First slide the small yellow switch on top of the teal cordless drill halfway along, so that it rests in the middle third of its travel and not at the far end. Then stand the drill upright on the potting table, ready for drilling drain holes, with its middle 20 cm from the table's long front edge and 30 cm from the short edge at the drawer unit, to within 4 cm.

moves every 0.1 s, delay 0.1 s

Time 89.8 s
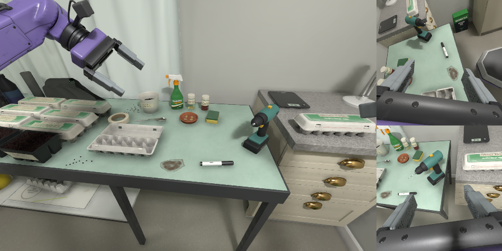C535 R601537322486563576599502516094e634565230 L463533356576565501464543417094e399532282

hold
R499501503500501500500
R498502508499503501494
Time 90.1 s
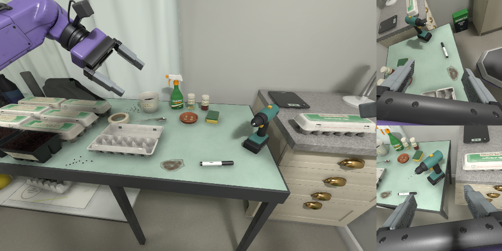C535 R601537322486563576599502516094e634565230 L463533356576565501464543417094e399532282

R496506519498508502500
R493510532496513503496
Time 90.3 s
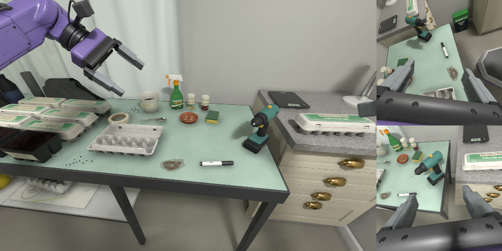C535 R600537323487564576599503514088e634564231 L463533356576565501464543417094e399532282

R490513542495517504500
R488515549495519505495
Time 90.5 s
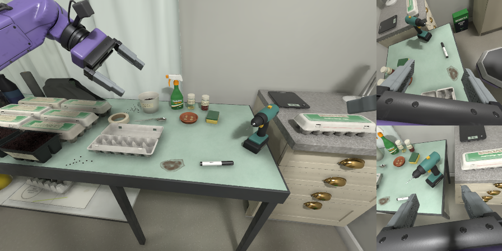C535 R599539329492565575600505506084e633562233 L463533356576565501464543417094e399532282

R488516551495520505500
R488516552494521505495
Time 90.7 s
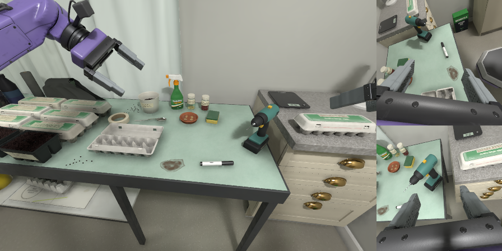C535 R597541337498568573600508495079e632557238 L463533356576565501464543417094e399532282

R488516552494522505500
R487516553494522505496
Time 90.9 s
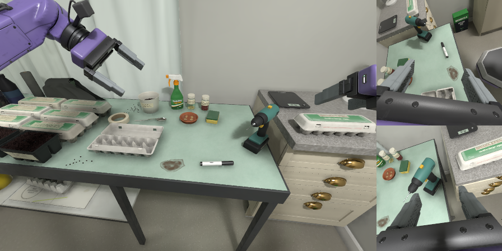C535 R595544345505571571598511483074e629553244 L463533356576565501464543417094e399532282

R487516553495522505500
R487516552495521505495
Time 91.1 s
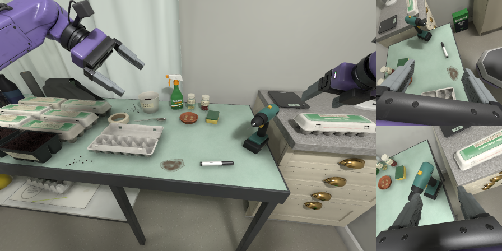C535 R593547356513574566594513467070e622546255 L463533356576565501464543417094e399532282

R487517551495521505500
R487517549495522505496
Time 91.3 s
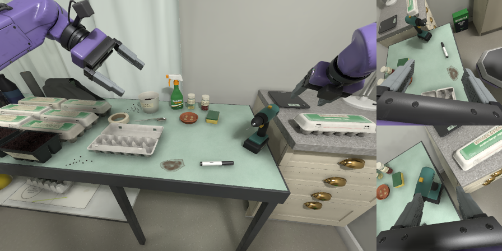C535 R591550363517576562590514458065e620544259 L463533356576565501464543417094e399532282

R488517546495522505500
R489518543495521505500
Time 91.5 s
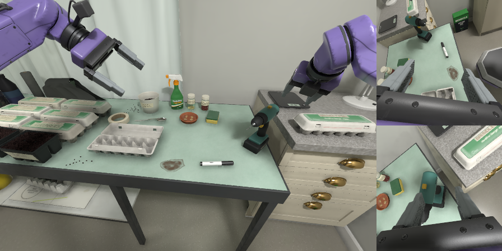C535 R589553373523580556582515444061e609540271 L463533356576565501464543417094e399532282

R489520540496518505500
R490524538497514503497
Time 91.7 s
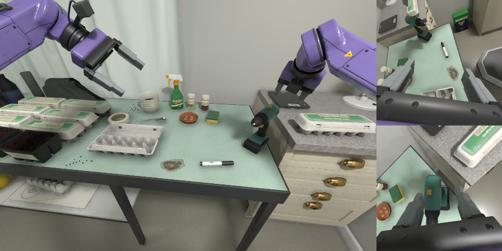C535 R587555378526582552576515437061e605540275 L463533356576565501464543417094e399532282

R491523532498510502500
R493520524499506501500
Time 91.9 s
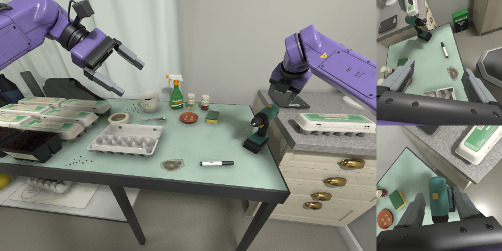C535 R586559384529583548571515431058e597540281 L463533356576565501464543417094e399532282

R496513514500504501500
R498507507
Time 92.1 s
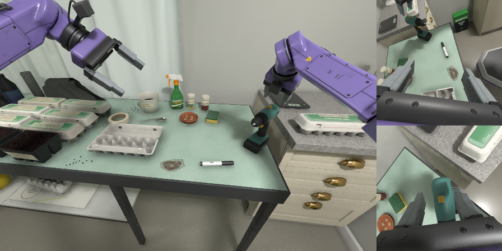C535 R584563388530584546568515428058e592542285 L463533356576565501464543417094e399532282

hold
hold
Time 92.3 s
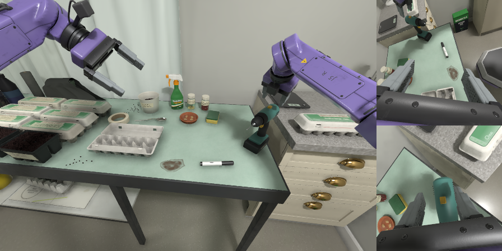C535 R584564389530584546567516428058e590543287 L463533356576565501464543417094e399532282

R500500500
hold
R501501499500500500492
R501505499
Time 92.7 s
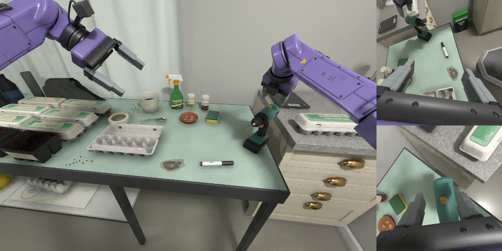C535 R584564389530584546567516428058e590543287 L463533356576565500464543417094e399532282

R501509499500500500491
R501513499
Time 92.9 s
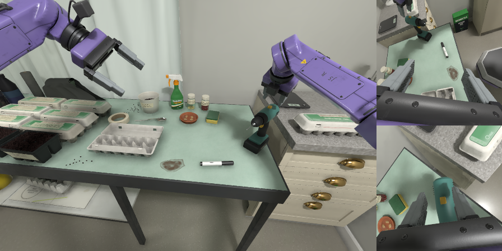C535 R584564389530584546567516428050e591543287 L463533356576565500464543417094e399532282

R501514499500500500494
R501511499
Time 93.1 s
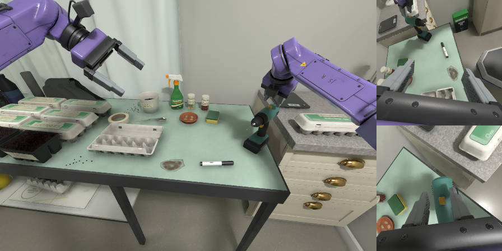C535 R584567389530584546567516428035e593544287 L463533356576565500464543417094e399532282

R501507500
R500503500
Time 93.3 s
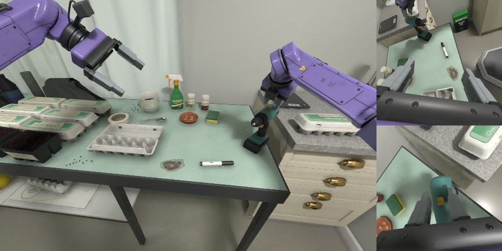C535 R585569389530584546567516428035e593545286 L463533356576565500464543417094e399532282

hold
hold
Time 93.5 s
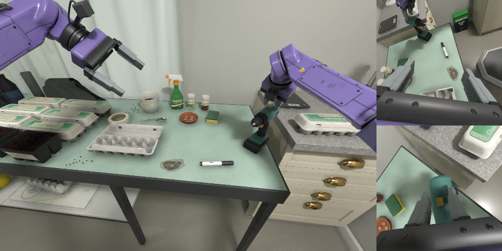C535 R585569389530584546567516428035e594545286 L463533356576565500464543417094e399532282

R500500499500500500474
hold
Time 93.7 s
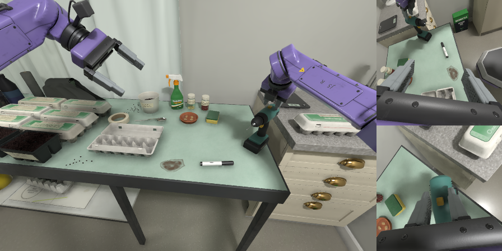C535 R585569389530584546567516428035e594545286 L463533356576565500464543417094e399532282

hold
hold
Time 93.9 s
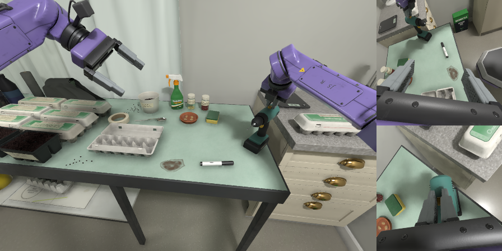C535 R585569389530584546567516428012e594545286 L463533356576565500464543417094e399532282

hold
R499500498
R498500497
R497500496
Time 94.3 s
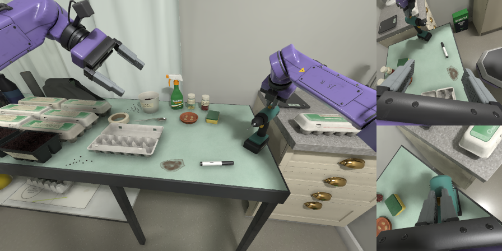C535 R584569389530584546567516428012e594545286 L463533356576565500464543417094e399532282

R497500496
hold
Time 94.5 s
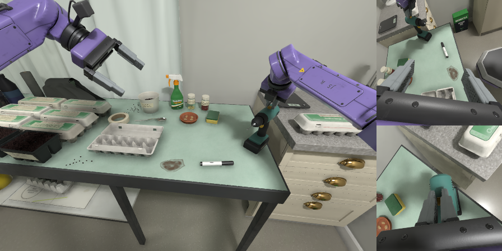C535 R584569388530583546567516428012e594545286 L463533356576565500464543417094e399532282

hold
hold
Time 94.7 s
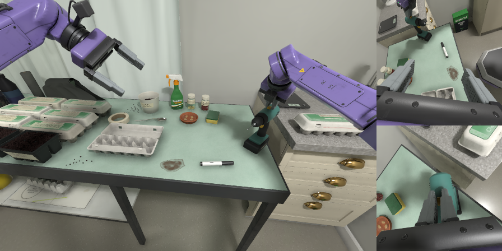C535 R583569388530583546567516428012e595545286 L463533356576565500464543417094e399532282

R500500499499500500540
R500500499499500500540
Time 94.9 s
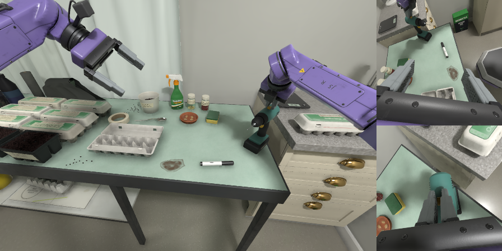C535 R583569388530583546567516428012e595545286 L463533356576565500464543417094e399532282

R500500500500500500540
R500500500500500500540
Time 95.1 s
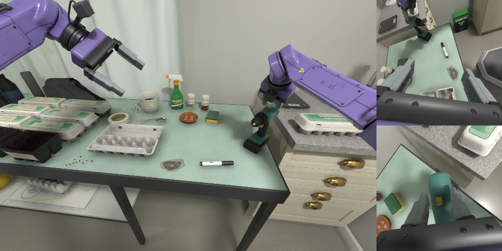C535 R583569387530584546567515427053e594545286 L463533356576565500464543417094e399532282

R500500500500500500532
hold
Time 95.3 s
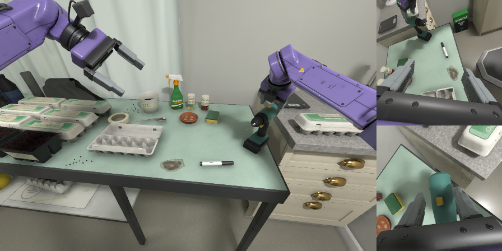C535 R583569387530584546567515428073e594545286 L463533356576565500464543417094e399532282

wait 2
R500501500
R500507501
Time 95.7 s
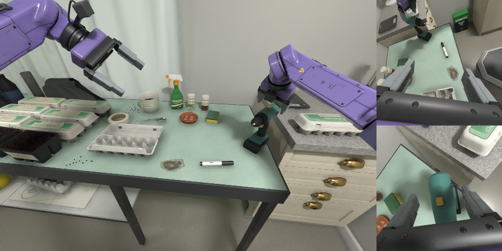C535 R583570387530584546567515427084e594545286 L463533356576565501464543417094e399532282

R500516502
R500528503
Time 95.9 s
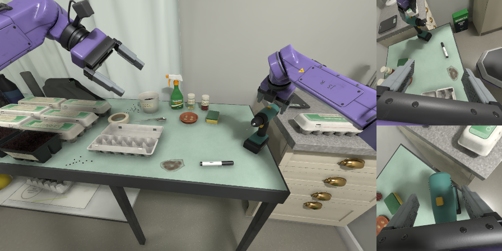C535 R583571388530584546567515427084e595546286 L463533356576565501464543417094e399532282

R501535503
R500535503
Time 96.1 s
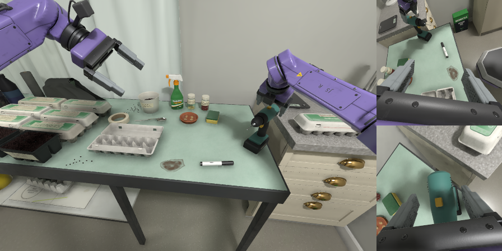C535 R583575388530584546567515427084e596548286 L463533356576565501464543417094e399532282

R500527502
R500516501
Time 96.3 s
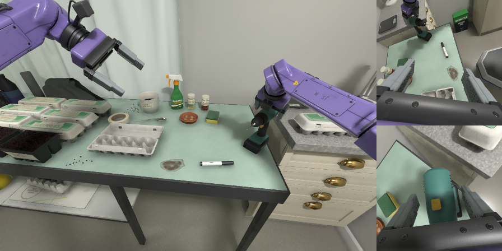C535 R583580389530584546567515427084e597549286 L463533356576565501464543417094e399532282

hold
hold
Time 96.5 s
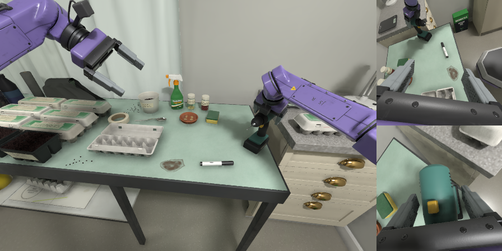C535 R583584389530584546567515427084e598550287 L463533356576565500464543417094e399532282

hold
R500500500500500500460
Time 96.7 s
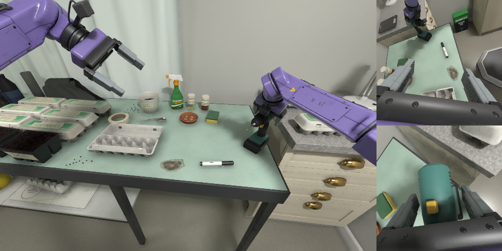C535 R583584389530584546567515427084e598551287 L463533356576565501464543417094e399532282

R500500500500500500460
R500500500500500500460
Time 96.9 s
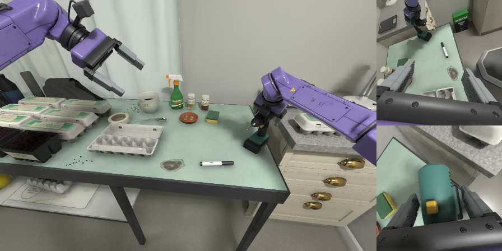C535 R583584389530584546567515427070e598551287 L463533356576565500464543417094e399532282

R500501500500500500490
R500501499500500501490
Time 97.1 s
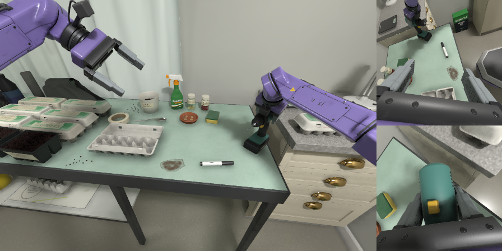C535 R583584389530584545567515427059e598551287 L463533356576565500464543417094e399532282

R501497499500500501490
R500492499
